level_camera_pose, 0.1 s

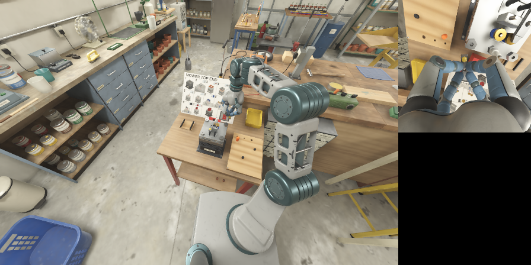R 172 534 547, 0 100 1, -69 -1 72, 14, tips 0 -17 155, 16 0 155, 0 16 155, -16 0 155. Base. Camera 748, 0 80 60, 100 0 0
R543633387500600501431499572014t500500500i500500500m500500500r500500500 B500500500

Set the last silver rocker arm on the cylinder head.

R534626376500600500442500582000t500504498i492500496m500490495r510500495
